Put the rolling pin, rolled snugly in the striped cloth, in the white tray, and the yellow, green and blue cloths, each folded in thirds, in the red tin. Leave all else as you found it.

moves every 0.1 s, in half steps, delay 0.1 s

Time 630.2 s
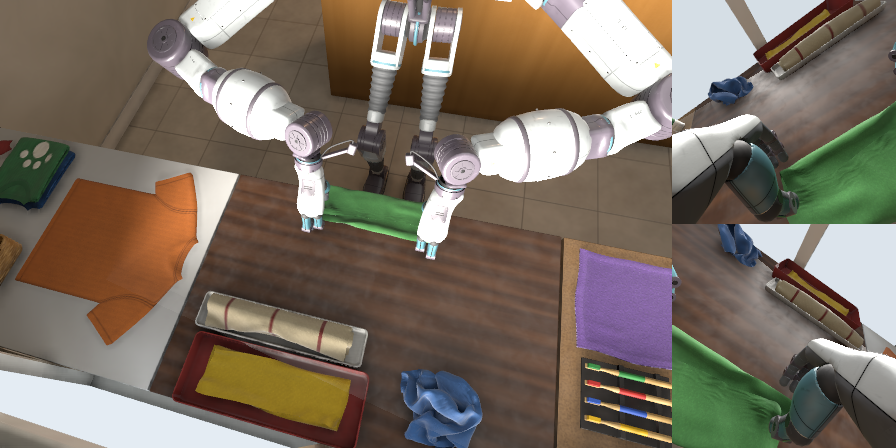C562 R479747388505598520474521406051t521522653i530594655m506593655e393685476 L547748369506598520526479594051t522478653i530406654m506407654e666677403

R493502472482500506500 L492500474482500506500
R492498470482500506500 L493498472484500505500
R492498474484500505500 L492498474484500505500
R493496481486500504500 L492496479486500504500
R497490490486500504500 L497490490486500504500
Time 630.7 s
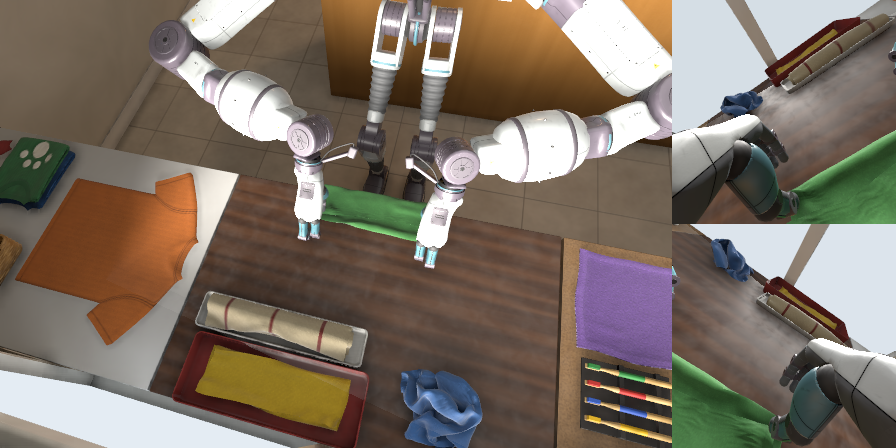C562 R478747381502600507474507404051t521522653i530594655m506593655e393687477 L545747362502600507527492596050t522478653i530407654m506407654e666678403

R500482500486500504500 L500482500486500504500
R503472510486500504500e490490510 L504470511486500504500
R505464516486500504500 L505464516486500504500e516488507
R507468519486500504500 L507468519486500504500
R506478522486500504500 L506478522486500504500
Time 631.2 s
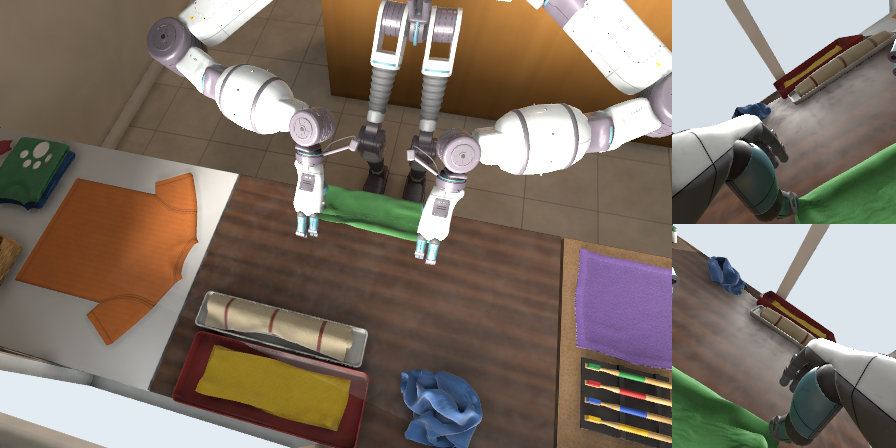C562 R478741381499600495473495404051t521522653i530594655m506593655e392686479 L545742362499600495526505596050t522477653i530407654m506407654e668678405

R508492530486500504500 L507490528486500504500
R510498538484500505500 L509498536484500505500
R513504546482500506500 L513504546482500506500
R513504550481500507500 L514504552482500506500
R515506554481500507500e496516533 L515504554481500504500e519514526
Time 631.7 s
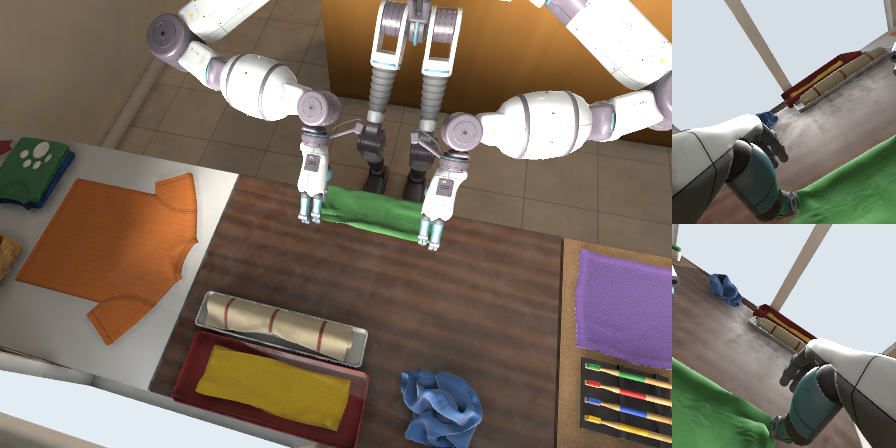C562 R480738390495598480474479406051t521522653i530594655m506593655e390689488 L547739371494598480526521594050t522477653i530407654m506407654e674681411

R515508554481500507500e498518529 L514506552480500505500e518516524
R514510548481500507500 L512508549480500505500e517520525
R512514544481500507500 L511514547480500505500e512528525
R510516541478500506500 L512516544478500506500
R508526542476500507500 L512524544476500507500
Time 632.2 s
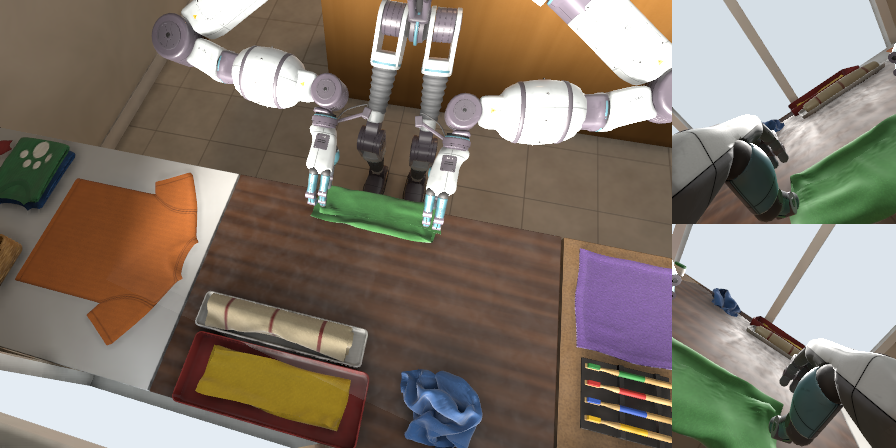C562 R483740400490593464475463410051t521522653i530594655m506593655e390693494 L550740381490593465524536590050t522477653i530407654m506407654e678684416

R508530542476500507500 L513528543475500505500
R507534540476500507500 L511532542475500505500
R505536536477500509500 L511534540476500507500
R505534532479500508500e509526527 L508532534478500506500e502530524
R503528526482500506500 L507528528481500504500e501522513
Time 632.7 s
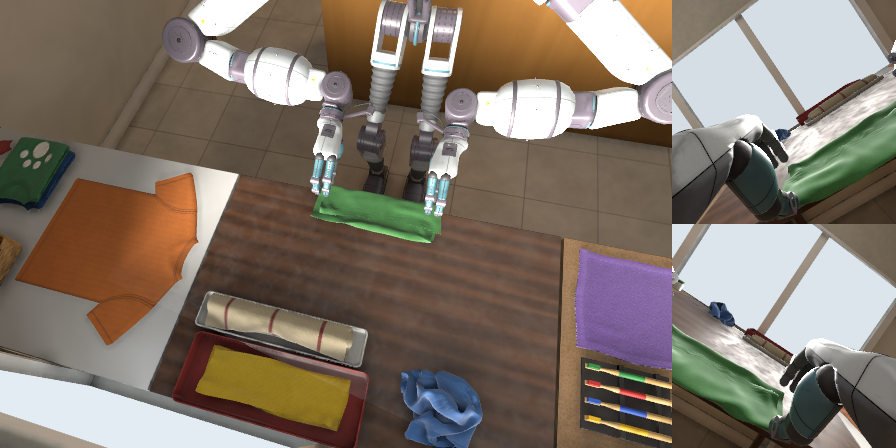C562 R484747410485582445478443421051t521522653i530594655m506593655e392702505 L553747392484582445521557579050t522477653i530407654m506407654e680695426

R502522520486500504500 L505522520488500503500e498520513
R502516511 L504514511494500501500e501512509
hold
L500500500
hold
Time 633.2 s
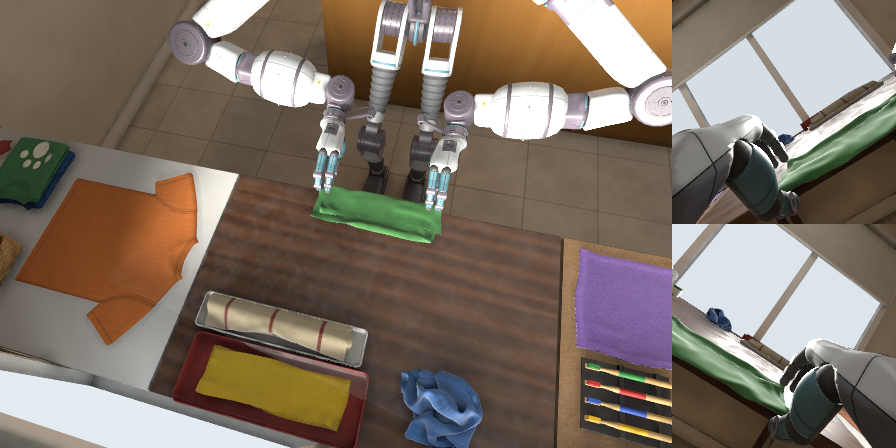C562 R485750413483577438479436426051t521522653i530593655m506593655e393705508 L554750395483577438520564574050t522477653i530407654m506407654e680698428

R500500500
R500496496503500501500t500504500i500496500m500496500 L498496497503500501500t500496500i500502500m500503500
R500488488508500498500t500506500i500495500m500495500 L496490489508500498500t500495500i500504500m500505500
R501480481514500496500i500494500m500495500 L493482481514500496500t500495500
R500476477518500494500t500505500i500495500m500495500 L490476475518500494500t500496500i500504500m500505500
R500476472519500493500i500498500m500499500 L489474474520500495500t500496500i500504500m500504500
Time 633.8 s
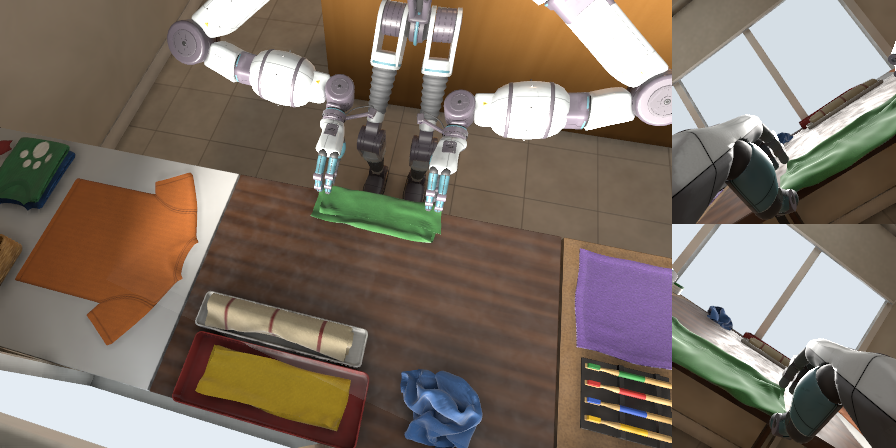C562 R485748412484580442479440423041t522527653i530589655m506589655e392703506 L553749393484580442521560577042t522473653i530411654m506411654e680696426

R501474469522500494500t501512498i500492499m500496499 L488474472522500494500t500498500i500501500m500501500
R503474468524500493500t500501500i500499500m500499500e496474456 L487476470524500493500t500489498i500506499m500503499
R502478467524500493500 L487480470524500493500t500499500i500501500m500501500
R501486465524500493500 L486486469524500493500t500494499i500503500m500503500e485470467
R501492465524500493500 L486492469524500493500t500504501i500498501m500499501e486472469
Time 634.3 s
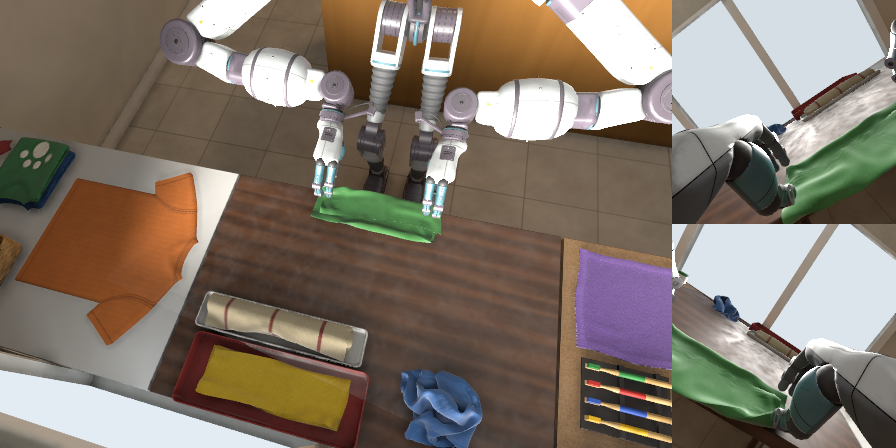C562 R485743404489591460476459412033t522532653i530584655m506585655e391697495 L550743387489591461524541588030t522466653i530416654m506415654e677688418

R501496462524500493500 L485496467524500493500e485476470
R502502460526500492500 L484502465527500494500m500499500e481480472
R502504455526500492500 L484504461527500494500e478480469
R503504452526500492500 L483504459527500494500e478480469
R502504455526500492500 L483506463526500492500e475484468
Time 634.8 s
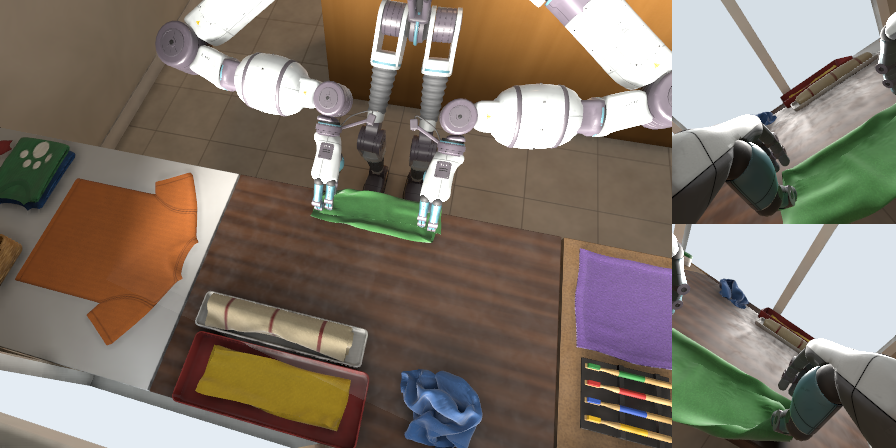C562 R486743396494598479474478406034t521531653i530585655m506585655e392694486 L547743380494598479526522594033t522469653i530415655m506415654e673684412

R502502460524500493500 L484504465524500493500e474486471
R502502464520500495500 L487506470520500495500e478490478
R502504471516500495500 L489504476517500497500e483492482
R502502480511500496500 L492502486511500498500
L498500492
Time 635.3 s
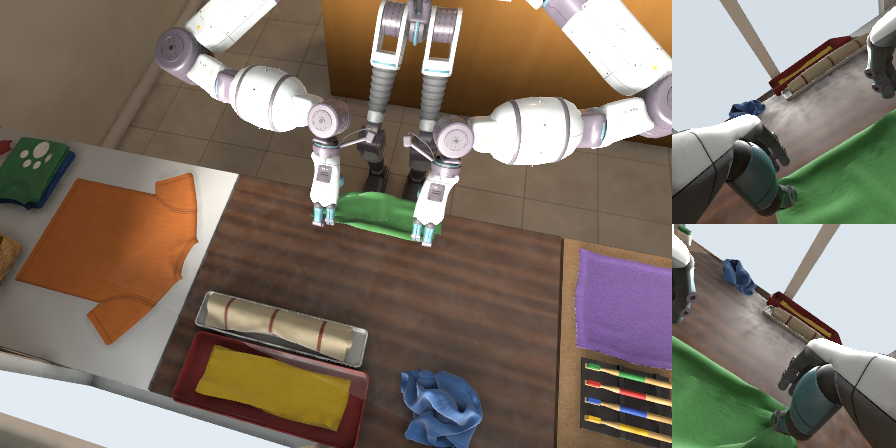C562 R487744387499600498474498404034t521531653i530585655m506585655e396691476 L543745372499600499527501596034t522469653i530415655m506415654e667681405

hold
L500500500
hold
hold
hold
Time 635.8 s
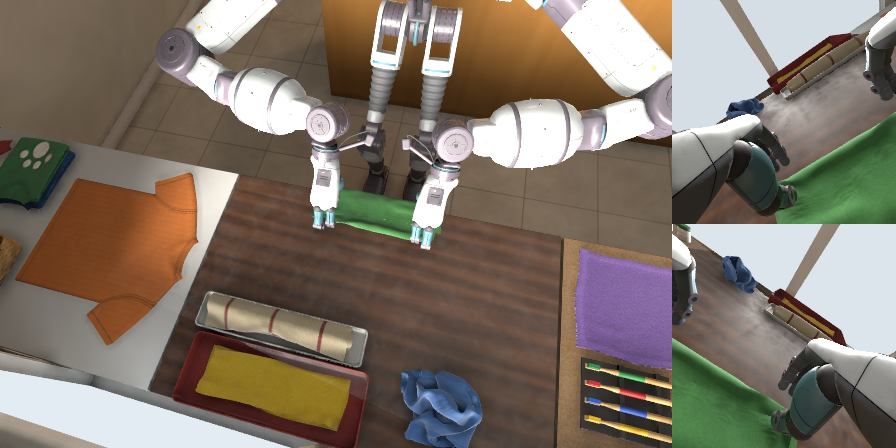C562 R487744386500600500473500404034t521531653i530585655m506585655e396691475 L543745372500600501527500596034t522469653i530415655m506415654e667681405

R500506500 L500506500
R500514500 L501514502
R499520498 L501520502
R499524498 L501524502
R499524498 L501524502
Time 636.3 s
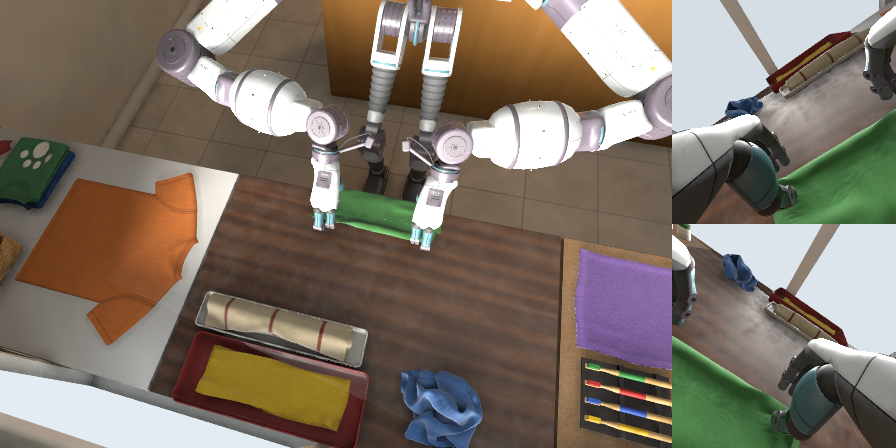C562 R487747386500600500473500404034t521531653i530585655m506585655e396693476 L543748372500600501527500596034t522469653i530415655m506415654e667682405

R500524500 L499524503
R501518497 L499520503
R499516498 L500516500
L500508500
Lt500501500
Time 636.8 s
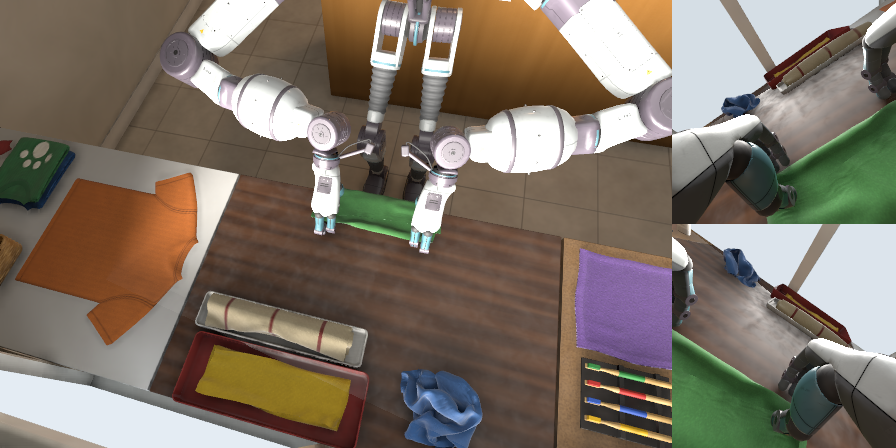C562 R487752385500600500474500404034t521530653i530585655m506585655e397694476 L543752372500600501527500596034t522469653i530415655m506415654e666684406

R500508500
hold
hold
Rt500503500i500497500m500496500 Lt500497500i500504500m500503500
Rt500505500i500495500m500495500 Lt500496500i500505500m500505500
Rm500495500 Lt500496500i500506500
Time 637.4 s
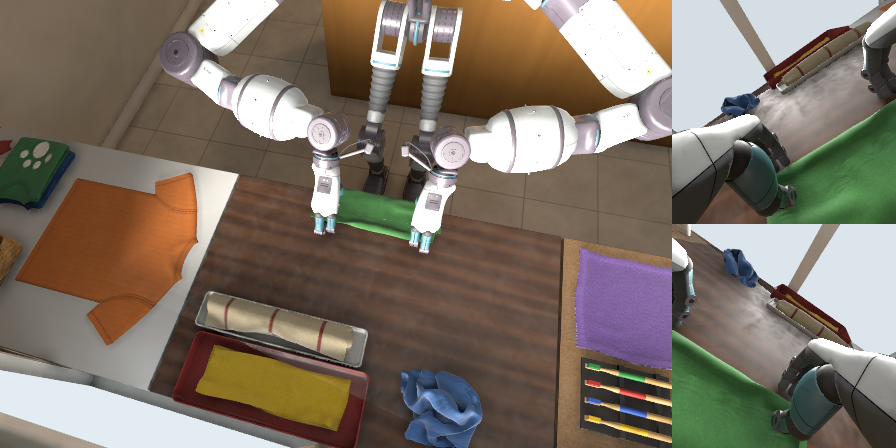C562 R487752385500600500473500404031t521532653i530583655m506582655e397695476 L543752372500600501527499596029t521467653i530418655m506418654e666684406

Rt500505500i500494500m500495500 Lt500496500i500506500m500505500
Rt500505500i500494500m500495500 Lt500496500i500506500m500505500
Rt501505500i500494500m500495500 Lt500495500i500506500m500505500
Rt501506500i500493500m500495500 Lt500495500i500506500m500505500
Rt500506500i500493500m500495500 Lt500494500i500506500m500505500
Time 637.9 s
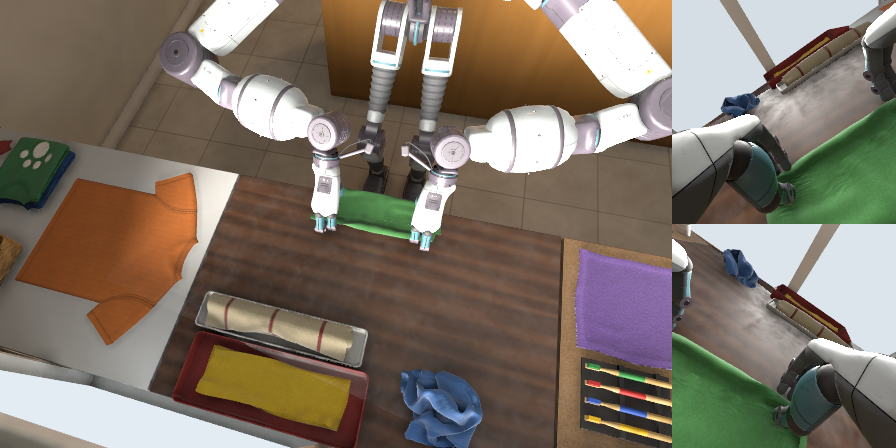C562 R487751385501600500473500404017t521538654i530576655m506575655e397695476 L543752372500600501527499596018t521464654i530426655m506425655e666684406

Rt500506500i500493500m500494500 L501508497t501494500i500506500m500505500
Rt500506500i500491499m500494500 Lt501498500i500507500m500505500
Rt500506500i500490499m500494500 Li500508499m500506500
Rt500507499i500491498m500494499 L502508499i500509499m500506500
Rt500502499i500491498m500493499 Li500508498m500506499
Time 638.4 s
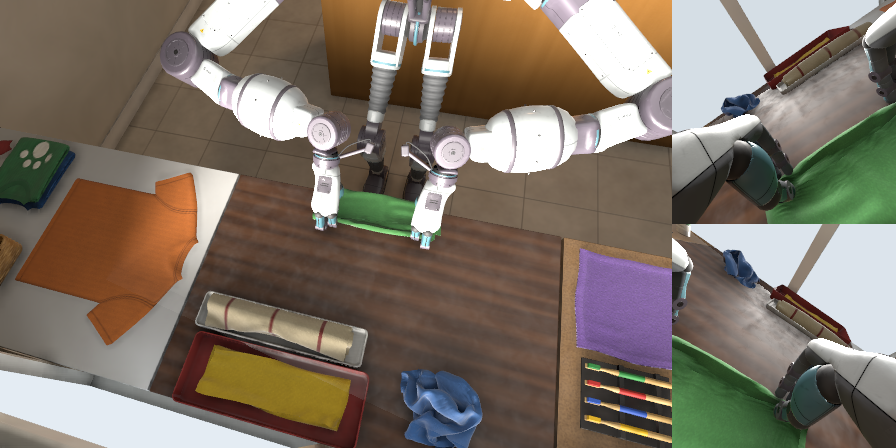C562 R487751385501600500473500404003t521544654i530567656m506567655e397695476 L543752372499600501527499596009t521463654i530434656m506433655e666684406

Rm500494499 Lm500506499
Rt501508498i500495498m500499499 Lt500495499i500502499m500501499
Rt502519494i499489495m500497497 Lt501485496i499507497m500503498
Rt503529489i499483492m501494496 Lt503474492i499514495m501506497
Rt503530488i499481491m501493496 Lt504470489i499518492m501509496
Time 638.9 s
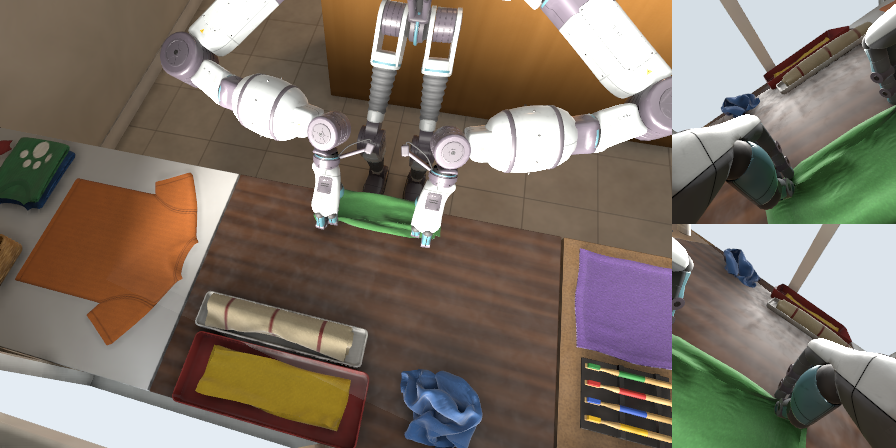C562 R487752386501600500474501404000t521547653i530564655m506562653e397695476 L543752372500600501527499596000t521455652i530441653m506437653e666684406

hold
Li499517492m500506497
Ri500480491 Lt505476490m500506497
Lt505475490
Lm501507497
hold
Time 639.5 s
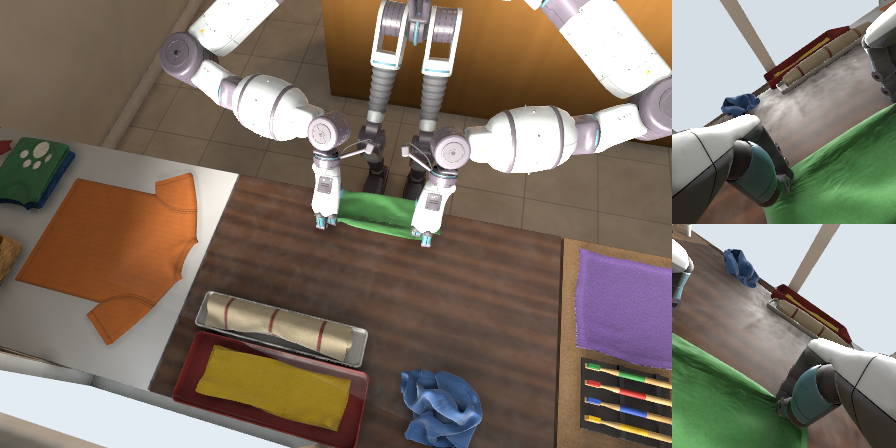C562 R487752385501600500474500404000t520549653i525564654m506562653e397695476 L543752372499600500527500596000t520452652i529441654m506440652e666684406

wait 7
R497502499 L500500500t504479492i500514494m500504498
R497498499e498492497 L500496500t503494497i501498499m499492500
R497494499e498490497 L500490500t502512501i500482502m499483501
R498488501e496490498 L500486500t501519502i499477502m500479502
R501486502 L500484500t501519503i501478501m500484501
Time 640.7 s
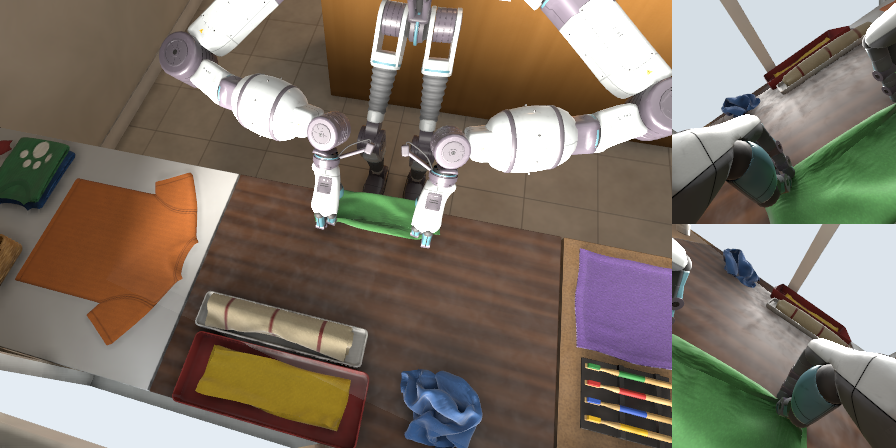C562 R487751385500600500473500404000t520549653i525564654m506562653e397694476 L543752372500600501527500596000t521452651i531437654m506433653e666684406

R500484500 L500484500i499487500m500489501
R500482500 L498486497502500499500e498486492
R500480500 L499488494503500498500t500501500
R500478500 L497488490505500497500
R500480500 L497488488506500499500
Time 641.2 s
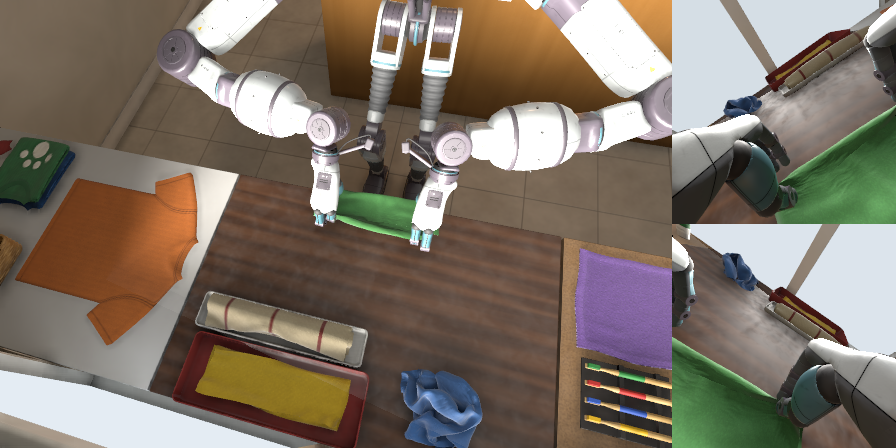C562 R487746385500600500473500404000t520549653i526564654m506562653e396692475 L543748371500600502527498596036t522470654i530414655m506414655e666681404

R500482500 L497488488506500499500
R500486500 L498492489
R500490500
hold
hold
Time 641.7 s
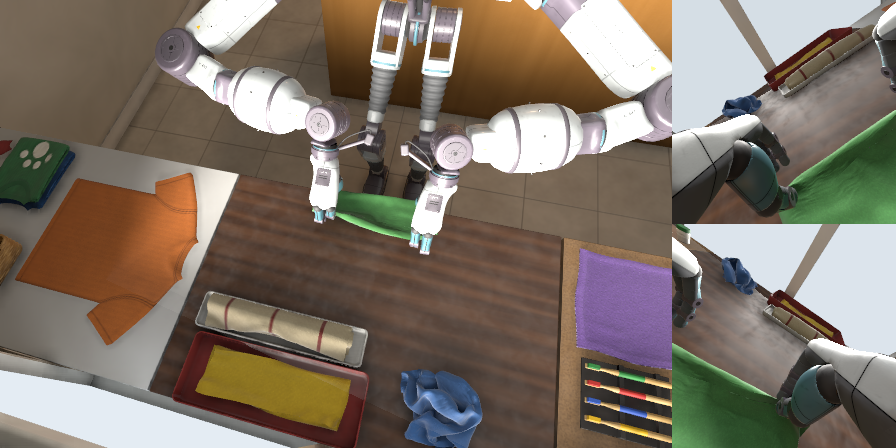C562 R487743385500600500473500404000t520549653i526564654m506562653e396690475 L542745369501600505527495596036t522470653i530414655m506414655e665680403

hold
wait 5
R502490499 L498498501
R503480498 L495498503
R506468494 L493496504498500501500
R506464494e500484484 L493494504496500500500
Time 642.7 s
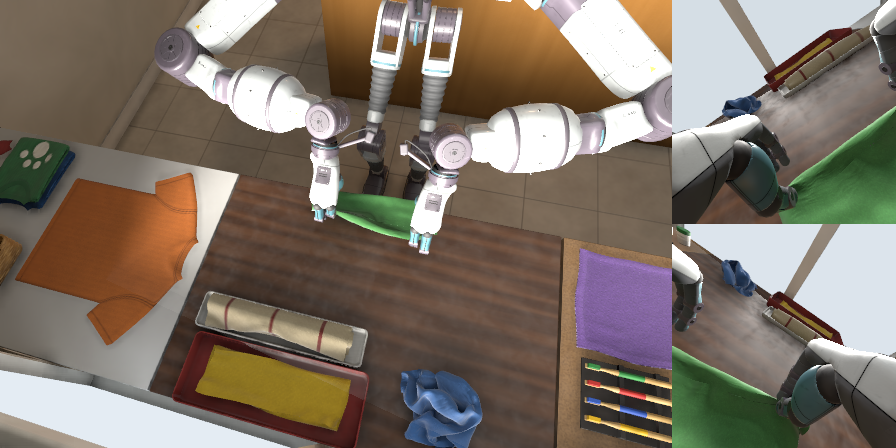C562 R487739385500600500473500404000t520549653i526564654m506562653e396690474 L541745370501600505527495596036t522470653i530414655m506414655e664680403

R507460496e502480483 L491494505
R507460496e502482483 L491494505497500502500
R507462496e503484485 L491494505497500502500
R507466496 L494496506
R504468495 L494494506498500501500
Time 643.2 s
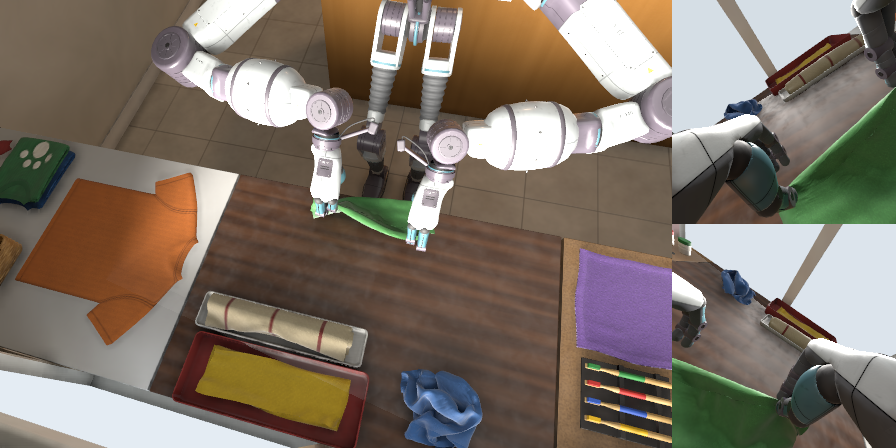C562 R489730384500600500474500404000t520549653i526564654m506562653e396685470 L540743371500600502527499596036t522470653i530414655m506414655e663681403

R503478498 L496498505498500501500
R502488499 L497498502
hold
hold
hold
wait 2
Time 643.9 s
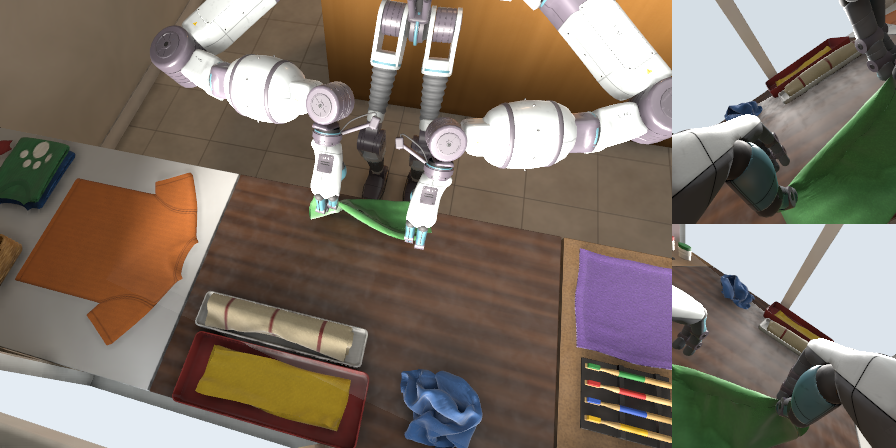C562 R490727384500600500473500404000t520549653i526564654m506562653e397684468 L539743371500600501527499596036t522470653i530414655m506414655e663681402

hold
R500498500
R504488495498500501500 L507492496
R509474488 L516484491499498503500
R514464485497500502500 L523478484499498505500
R515458482 L528476481500498507500
R517452481496500500500e510480469 L530472480501498509500
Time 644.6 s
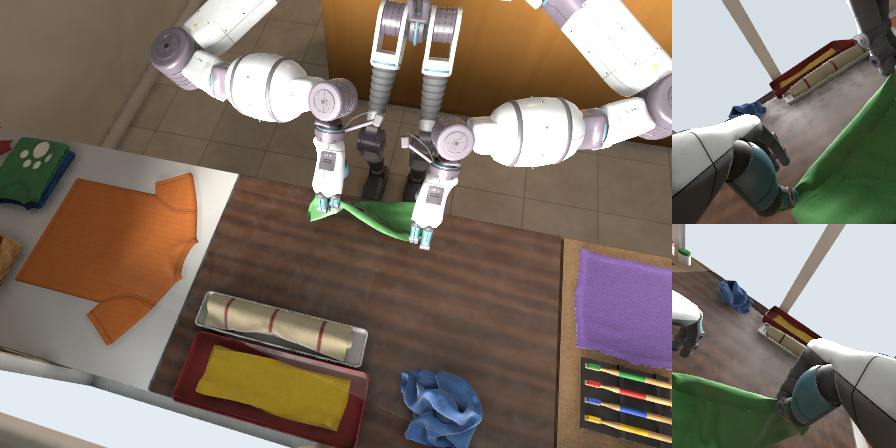C562 R492720381499600498473498404000t520549653i526564654m506562653e399683464 L543739369497600500526501597036t522470653i530414655m506414655e668678405

R518448478496500500500e512476465 L532468479501498509500
R518444476494500501500 L531466478501498509500
R518442476494500501500 L530462476499496510500
R517442477495500503500 L529466479502496511500
R516440475495500503500 L525464479501496513500e535470524
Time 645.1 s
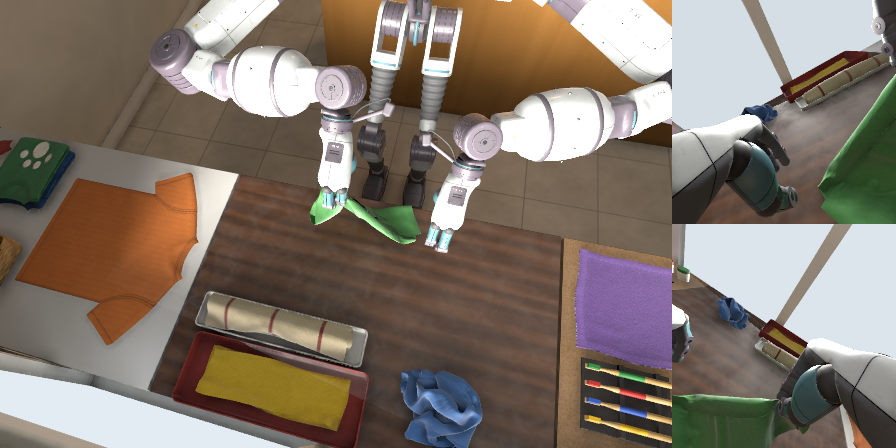C562 R496708376499600494473494404000t520548653i526564654m506562653e401679457 L549732364490599500523502597036t522470653i530414655m506414655e676673410

R516436472494500501500 L524460477501496513500
R516434472494500501500e517466465 L525460476500494516500
R514428469492500502500e517462465 L526458478501494518500
R515422466490500503500e518460464 L527454475500494521500
R517420465490500503500e520458463 L525452476500494523500
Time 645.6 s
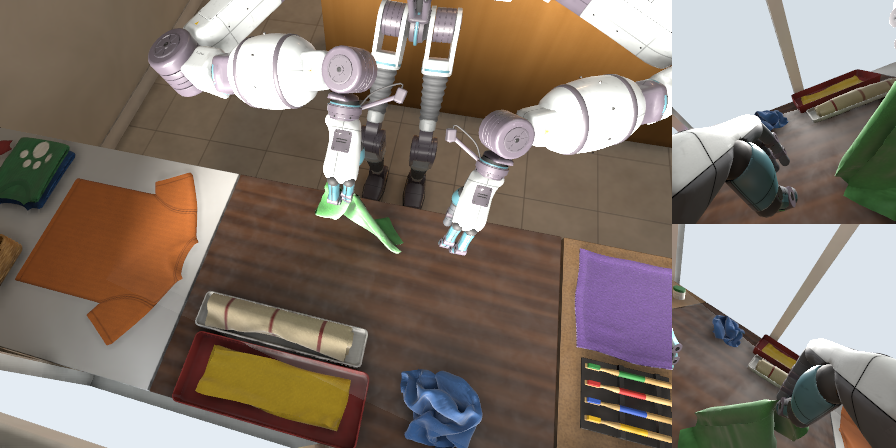C562 R499691368497599489473488404000t520548653i526564654m506562653e406671448 L555721358476597500519504598036t522470653i530414655m506414655e684667416

R517420465490500503500 L524452474500492523500
R514418464488500503500 L524450474501492525500
R513416462488500503500 L522450474501492525500
R511416463489500502500e521454472 L518450476502492527500
R511416466490500503500e519450473 L515452478500492528500
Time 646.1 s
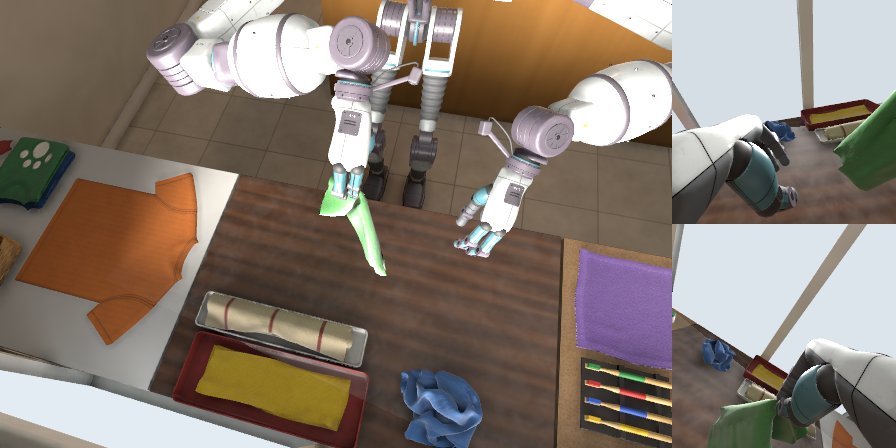C562 R503670359494598480474479406000t520548653i526564654m506562653e411661440 L560709351457590499511507599036t522470653i530414655m506414655e693661425

R507418468490500503500e517452477 L513452479500492528500
R508422470490500503500e518458478 L508456482501492525500
R506422471489500502500e516458484 L503454482501490525500
R503424473489500502500 L500456484501492525500
R501424474490500503500 L496456486499492526500
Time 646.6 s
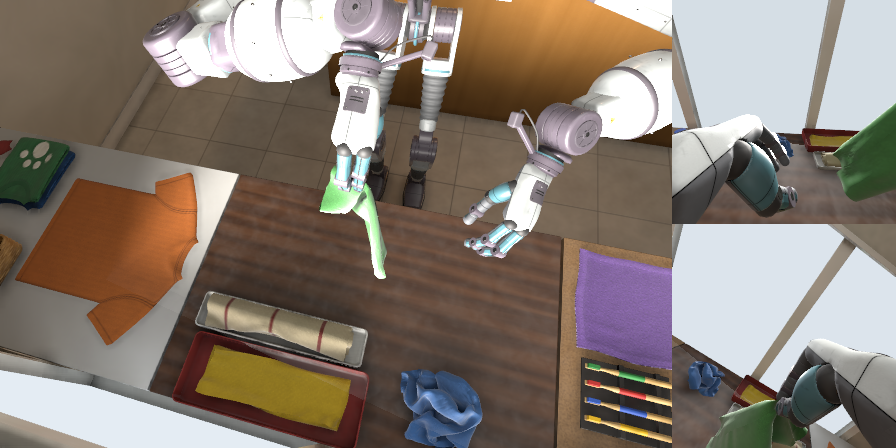C562 R505650350492596472474471408000t520548653i526564654m506562653e416649434 L561696346438578495502508600036t522470653i530414655m506414655e697657431

R502422476492500502500 L494456485500492528500
R504418475492500502500e515454487 L490454487501490530500
R501418474490500503500e515452489 L489452485501490530500
R501418474490500503500e515456489 L486454487501490530500
R499418475489500502500e517458490 L486454487499490531500
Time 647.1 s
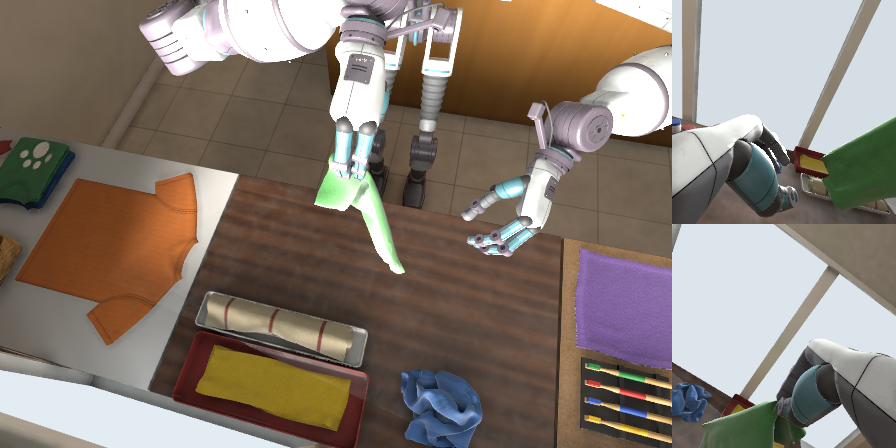C562 R505630344490593465475464410000t520548653i526563654m506562653e420639430 L558684342421561490493506600036t522470653i530414655m506414655e699657433

R500422477491500501500e515456494 L485458490501490530500
R500422477489500502500 L485456490499492531500
R501430481492498502500 L485462490500492528500
R501436481492500502500 L485466490501492525500
R499442482492500502500 L486466492501492522500
